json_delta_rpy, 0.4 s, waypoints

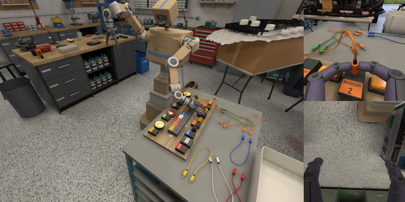R 430 -292 1222, 2 0 -100, 0 100 0, 126, tips 0 -74 146, 0 74 147. L 393 600 897, -25 91 -34, 96 28 4, 8, tips 0 14 129, 0 -11 130. Base. Camera 1217 723 1551, -64 -48 -60, -60 80 0

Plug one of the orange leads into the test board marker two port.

{"right": {"position": {"x": -0.1, "y": -0.3, "z": -0.2}, "index": {"index_x": 0.0, "index_y": -0.1, "index_z": 0.0}}, "left": {"position": {"x": -0.3, "y": 0.0, "z": -6.6}, "rotation": {"roll": -0.1, "pitch": 0.0, "yaw": 0.0}, "grip": 0.00, "thumb": {"thumb_x": 0.0, "thumb_y": -15.2, "thumb_z": -9.1}, "index": {"index_x": 0.0, "index_y": 25.0, "index_z": -20.1}}, "base": {"forward": -0.1, "left": 0.0, "turn_left": 0.0}}
